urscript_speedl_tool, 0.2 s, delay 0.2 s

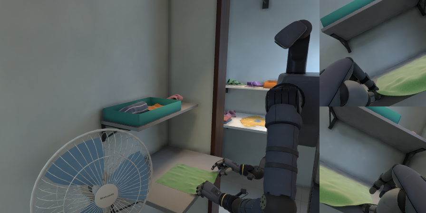R 314 635 1215, -78 58 22, -49 -80 36, 11, tips 15 28 125, 15 65 126, 6 43 74, -10 40 66, -21 39 60. L 189 641 1018, -51 60 62, 53 78 -31, 0, tips 15 -40 125, 17 -52 126, 7 -45 63, -10 -43 56, -22 -42 51. Base. Camera 1419, 0 21 98, 100 0 0

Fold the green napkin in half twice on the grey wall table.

speedl(in_tool([0.000, -0.006, 0.003, 0.00, 0.00, 0.00]), a=5) # right
rq_move(248) # right
set_thumb([-0.002, 0.001, 0.003]) # right
set_index([-0.003, 0.004, 0.005]) # right
set_middle([0.000, 0.001, 0.005]) # right
set_ring([0.000, 0.000, 0.000]) # right
set_little([0.005, -0.003, 0.007]) # right
speedl(in_tool([0.000, 0.000, 0.000, 0.00, 0.00, 0.00]), a=5) # left
rq_move(255) # left
set_thumb([0.000, 0.000, 0.000]) # left
set_index([0.000, 0.000, 0.000]) # left
set_middle([0.000, 0.000, 0.000]) # left
set_ring([0.000, 0.000, 0.000]) # left
set_little([0.000, 0.000, 0.000]) # left
set_base([0.000, 0.000, 0.00])
